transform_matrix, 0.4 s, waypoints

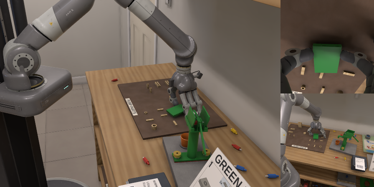R 592 306 31, 0 0 -100, 76 -66 0, 50, tips 0 -38 162, 30 100 174, 0 35 164, -30 102 173. Camera 818 -793 675, -31 83 -46, 94 35 0
matrix: 0.655 0.755 0.001 0.592 0.755 -0.655 0.001 0.306 0.001 0.000 -1.000 0.031; gripper: 0.050; thumb: 0.000 -0.038 0.162; index: 0.030 0.100 0.174; middle: 0.000 0.035 0.164; ring: -0.030 0.102 0.173

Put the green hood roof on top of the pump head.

matrix: 0.744 0.666 0.053 0.579 0.667 -0.745 0.010 0.296 0.046 0.027 -0.999 0.061; gripper: 0.036; thumb: 0.000 -0.036 0.161; index: 0.030 0.100 0.173; middle: 0.000 0.032 0.163; ring: -0.030 0.100 0.173
